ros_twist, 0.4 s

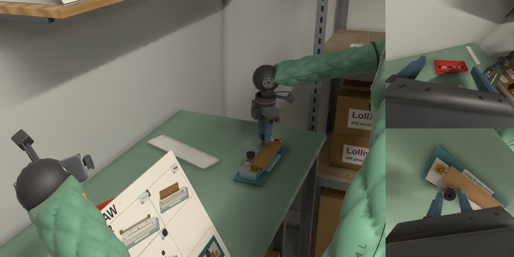R 541 -508 887, 0 0 -100, -72 69 0, 35. L 719 269 1129, 58 -72 -38, -70 -68 22, 110. Base. Camera 116 865 1584, 41 -81 -42, -90 -44 -3

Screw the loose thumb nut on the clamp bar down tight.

right_twist: {linear: {x: -0.002, y: 0.000, z: 0.001}, angular: {x: -0.01, y: 0.00, z: 2.18}}
right_gripper: {position: 0.035}
left_twist: {linear: {x: 0.000, y: 0.000, z: 0.000}, angular: {x: 0.00, y: 0.00, z: 0.00}}
left_gripper: {position: 0.110}
cmd_vel: {linear: {x: 0.000, y: 0.000}, angular: {z: 0.000}}
